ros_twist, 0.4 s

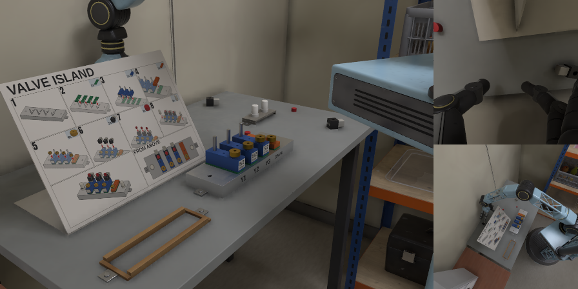R 725 502 78, 1 0 -100, -34 94 0, 57, tips 0 -41 176, 30 123 159, 0 39 178, -30 124 157. Base. Camera -406 702 460, 84 -37 -39, -40 -91 -1

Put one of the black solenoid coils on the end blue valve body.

twist: {linear: {x: -0.112, y: 0.209, z: -0.009}, angular: {x: 0.00, y: 0.00, z: 0.00}}
gripper: {position: 0.057}
thumb: {thumb_x: 0.000, thumb_y: 0.000, thumb_z: 0.000}
index: {index_x: 0.000, index_y: 0.000, index_z: 0.000}
middle: {middle_x: 0.000, middle_y: 0.000, middle_z: 0.000}
ring: {ring_x: 0.000, ring_y: 0.000, ring_z: 0.000}
cmd_vel: {linear: {x: 0.000, y: 0.000}, angular: {z: 0.000}}
